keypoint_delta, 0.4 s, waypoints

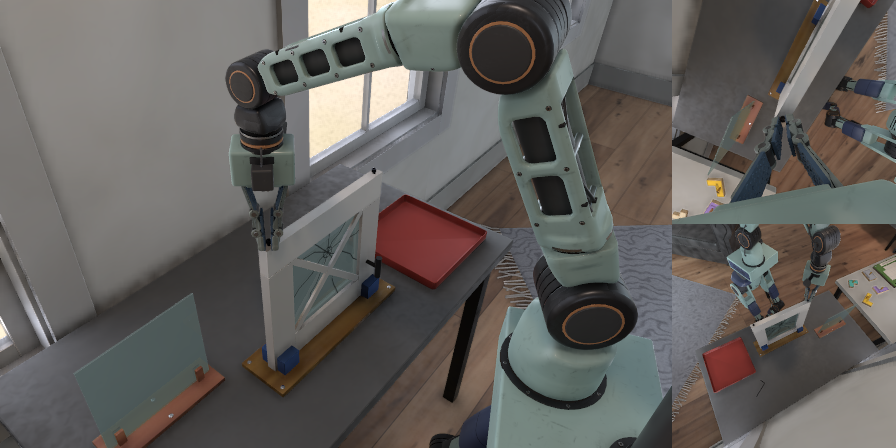R -102 575 707, -1 100 0, 100 1 7, 9. Base. Camera 934, 1 61 79, 100 -2 0

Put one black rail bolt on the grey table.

R500499500485501499515501501 B500500500
